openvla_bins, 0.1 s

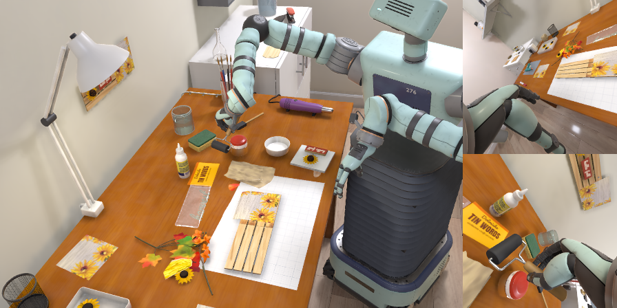R -7 -84 1464, 27 57 77, -82 -29 50, 12, tips 14 26 105, 18 51 105, 4 51 105. L 304 75 1114, 9 79 61, 72 -47 51, 81, tips 13 10 103, 18 -89 104, 3 -89 105. Base. Camera 959, -9 -79 -61

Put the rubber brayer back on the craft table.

117 117 140 127 135 140 0 128 128 128 128 128 128 128 128 128 128 128 128 128 128 128 255 128 128 128 128 128 128 128 128 128 128 128 128
